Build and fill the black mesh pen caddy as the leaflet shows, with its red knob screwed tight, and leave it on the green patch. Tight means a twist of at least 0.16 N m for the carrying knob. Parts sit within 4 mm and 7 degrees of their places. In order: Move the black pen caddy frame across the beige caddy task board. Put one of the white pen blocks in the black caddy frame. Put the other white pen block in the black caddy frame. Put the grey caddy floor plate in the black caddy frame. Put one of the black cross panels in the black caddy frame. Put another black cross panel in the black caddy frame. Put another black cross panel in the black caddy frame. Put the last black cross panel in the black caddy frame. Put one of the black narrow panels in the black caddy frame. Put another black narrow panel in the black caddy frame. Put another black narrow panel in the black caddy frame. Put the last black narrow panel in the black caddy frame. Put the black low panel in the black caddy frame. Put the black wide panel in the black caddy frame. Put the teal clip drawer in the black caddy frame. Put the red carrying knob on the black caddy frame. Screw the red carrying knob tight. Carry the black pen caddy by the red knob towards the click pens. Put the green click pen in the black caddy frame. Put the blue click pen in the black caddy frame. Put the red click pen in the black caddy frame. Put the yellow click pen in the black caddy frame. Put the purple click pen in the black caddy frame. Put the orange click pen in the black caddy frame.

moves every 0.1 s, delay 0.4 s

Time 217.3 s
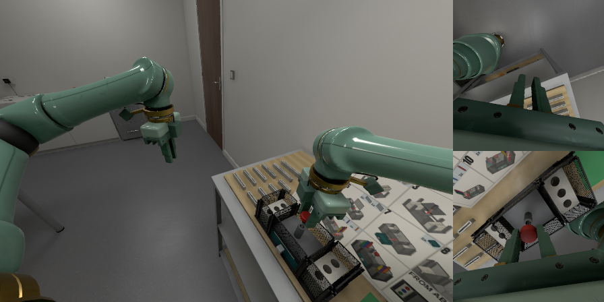C534 R550594308500600501491501400028e604535261 L456572342500600500522500598013e393537311

R501504500499556500500
R501504500499556500500
R501504500499556499500
R501504500499556499500
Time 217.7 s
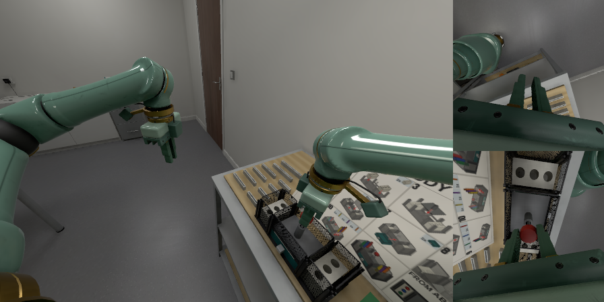C534 R550594308500600501416501445028e601524260 L456572342500600500522500598013e393537311

R501504500500555499500
R502504500500552499500
R502504500499534499500
hold
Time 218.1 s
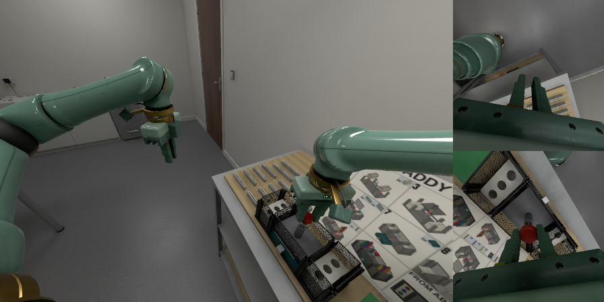C534 R550594308500600500401500512028e599518260 L456572342500600500522500598013e393537311

hold
hold
R502504500500500499511
hold
